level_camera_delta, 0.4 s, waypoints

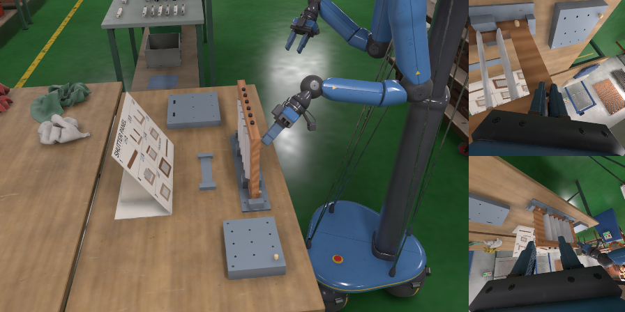R 232 640 1634, -45 68 -58, 79 0 -61, 45. L 87 731 1090, -66 62 -42, 8 -50 -86, 11. Base. Camera 982, -1 59 81, 100 2 0

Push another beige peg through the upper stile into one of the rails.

R500500500 L490499498501500496489 B500500500
